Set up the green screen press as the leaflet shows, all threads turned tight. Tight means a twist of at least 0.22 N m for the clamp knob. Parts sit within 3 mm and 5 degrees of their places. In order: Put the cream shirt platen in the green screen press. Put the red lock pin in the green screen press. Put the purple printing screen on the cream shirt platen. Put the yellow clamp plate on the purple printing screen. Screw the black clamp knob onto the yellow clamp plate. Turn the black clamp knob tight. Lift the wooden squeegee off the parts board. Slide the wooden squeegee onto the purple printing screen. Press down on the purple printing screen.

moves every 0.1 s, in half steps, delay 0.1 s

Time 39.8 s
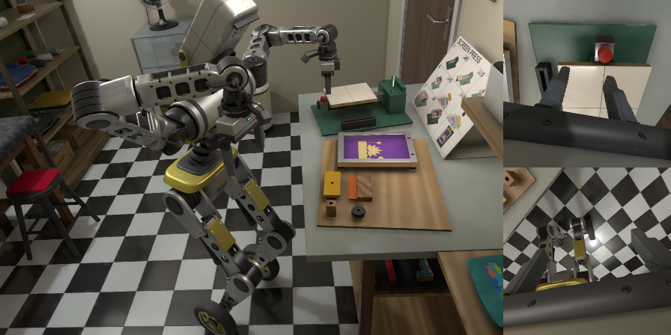C535 R476633446500600500445500417111e405581434 L548673609500600500518500598046e492628653

L545506434500538500500
L548508431500536500500
L550510430500536500500
L550510427499536499500
L551510426499536499500
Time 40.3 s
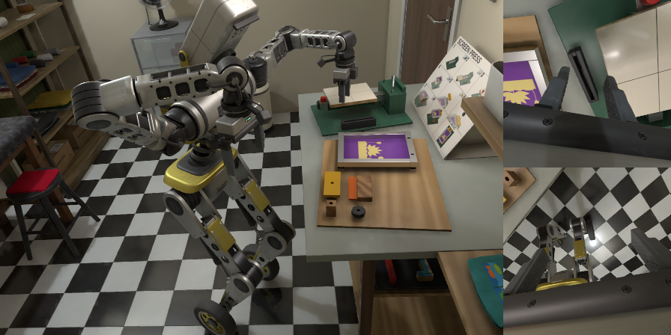C535 R476633446500600500445500417111e405581434 L561675591500600500551500586046e515630645

L553512424500538500500
L554512423500538500500
L554512423499536499500e568508435
L553512424499536499500
L553512424500536497500
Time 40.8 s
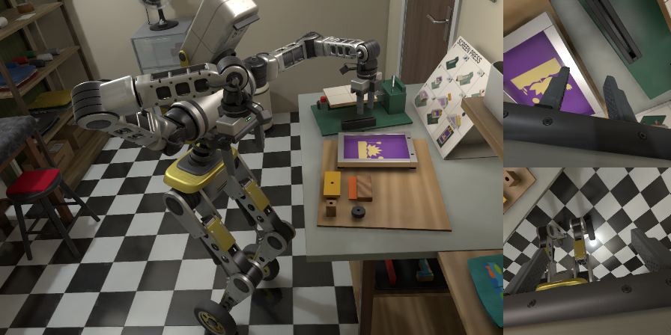C535 R476633446500600500445500417111e405581434 L576678569499600500578501562046e536634628

L550514424500536500500
L550512427500536500500
L550510430499536499500
L548510431499536499500
L547512435499538499500
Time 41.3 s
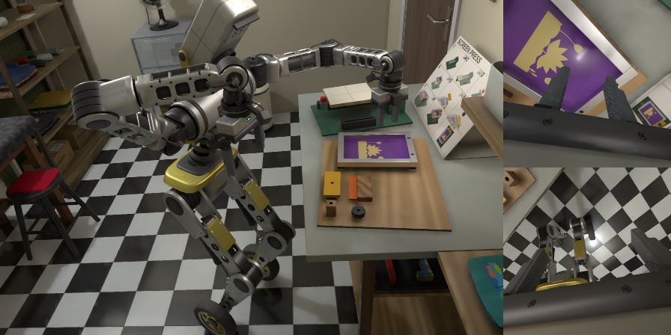C535 R476633446500600500445500417111e405581434 L590681549499600500595501532046e549636607

L542512440500538497500
L539508445500536497500
L535506452499536499500
L527506462500534500500
L518506475500526500500
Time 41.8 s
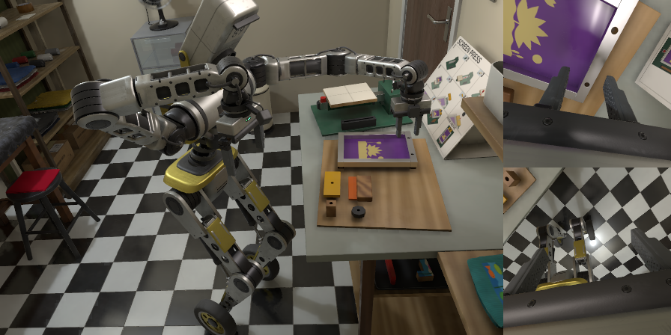C535 R476633446500600500445500417111e405581434 L601684533500600500600500496046e554636586

L509502486499516499500
L504500496499508499500
hold
hold
hold
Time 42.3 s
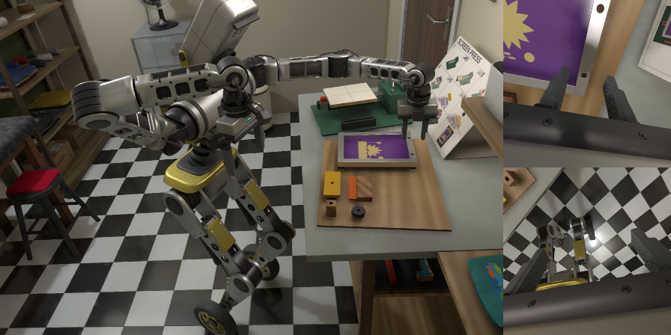C535 R476633446500600500445500417111e405581434 L604685529500600499598500482046e554636581

L499520501
L499542501
L500556503503500500500
L500556503
L500546500
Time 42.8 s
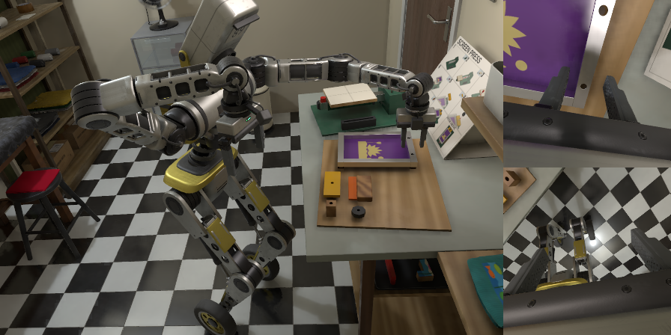C535 R476633446500600500445500417111e405581434 L604694529500600501598500482046e554639581

L500532500
L500516500
hold
hold
L500500500500500500460
L500500500500500500460
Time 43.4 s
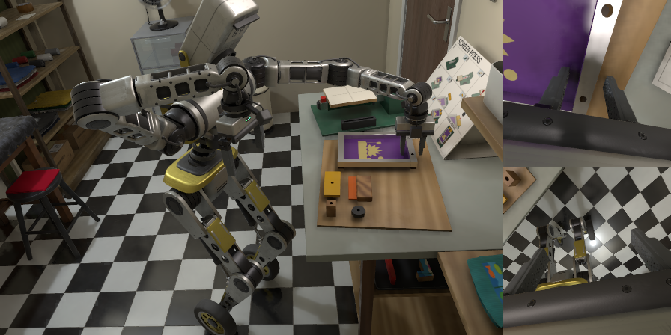C535 R476633446500600500445500417111e405581434 L604700529500600501598500482046e553643581

L500500500500500500462
hold
hold
hold
L500476500
L499448501
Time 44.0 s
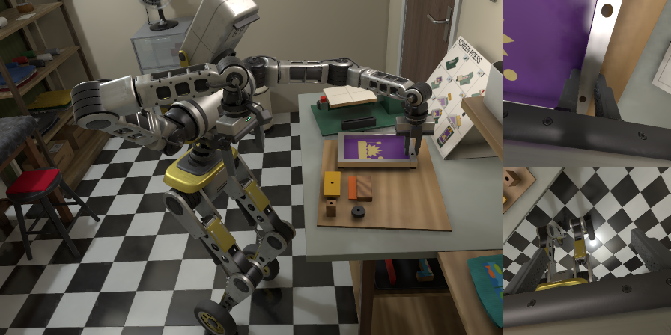C535 R476633446500600500445500417111e405581434 L604700529500600501598500482019e553643581

L498426510501498501500
L500418524500496503500
L501428554500494503500
L499446585501492501500
L500462600501490501500
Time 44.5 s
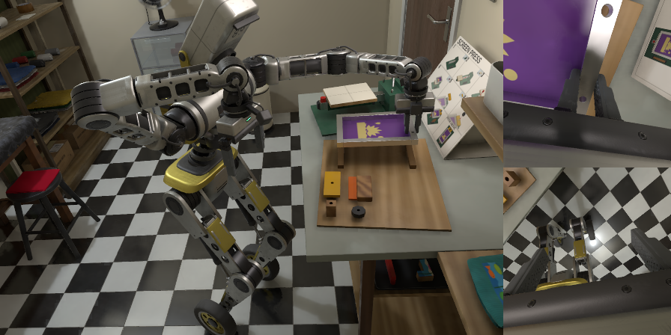C535 R476633446500600500445500417111e405581434 L604681538501600500599499486019e554635587

L501468605500492503500
L501472605501492504500
L500474603501492504500
L500476603500492503500
L500478606501492501500
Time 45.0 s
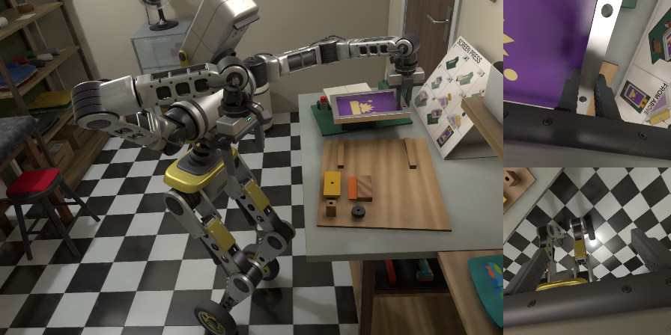C535 R476633446500600500445500417111e405581434 L605674567501600500600499493019e548633608

L503478606501492501500
L501478605501492504500
L500480606501492504500
L501484605501492501500
L500490603501492501500
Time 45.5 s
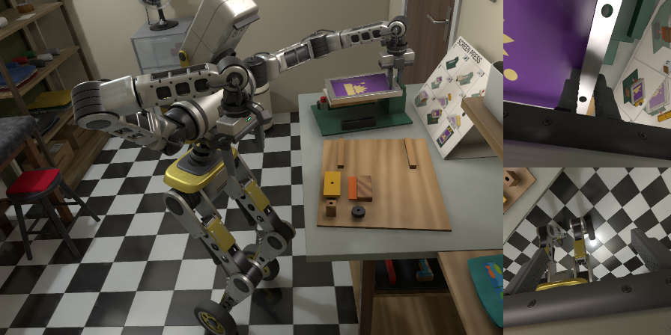C535 R476633446500600500445500417111e405581434 L605668597501600500600499500019e541631622

L500496595500490503500
L500510565500492503500
L499522534503494503500
L498516513
L500504503
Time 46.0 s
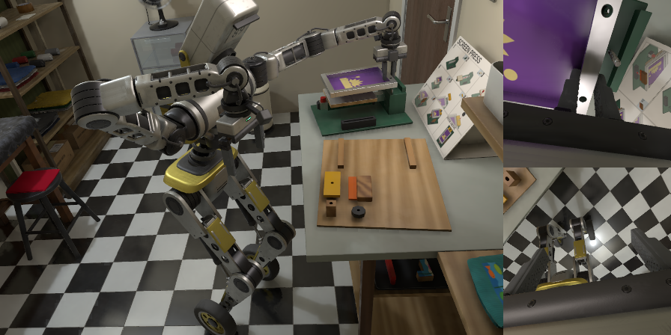C535 R476633446500600500445500417111e405581434 L606671615501600500600499507019e536631628

hold
hold
hold
L499498499501500504500
L500506500500500506500
L504520499
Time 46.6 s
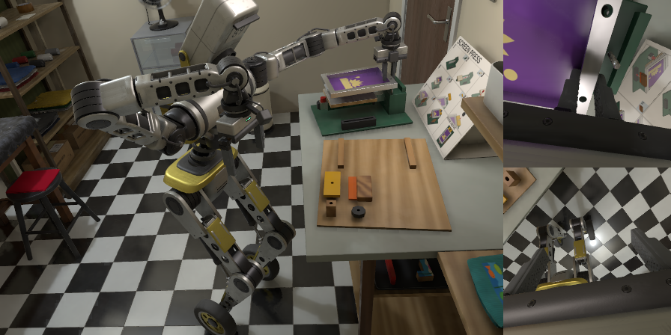C535 R476633446500600500445500417111e405581434 L606671615500600501600500507019e536631628

L507526499
L508526500501500504500
L503522500
L500516500
L497514500
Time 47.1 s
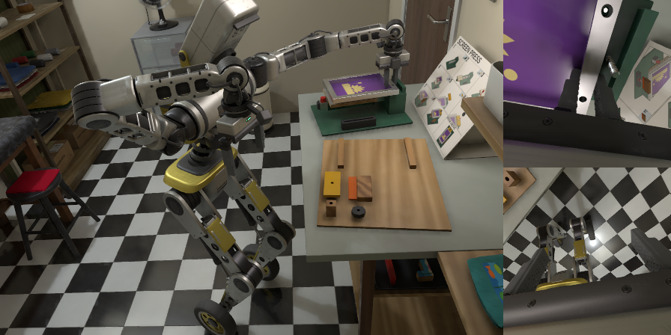C535 R476633446500600500445500417111e405581434 L608678615499600501600501507019e538633626

L497516500
L497512500
L497504500
L499502501500500506500
hold
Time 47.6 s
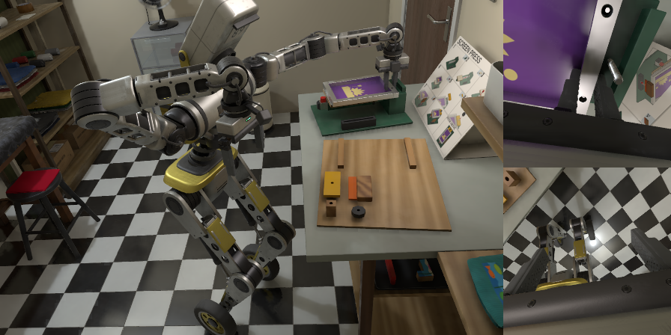C535 R476633446500600500445500417111e405581434 L608681615499600500600501507019e537634626

L497502500500500503500
hold
hold
L497504500499500501511
hold
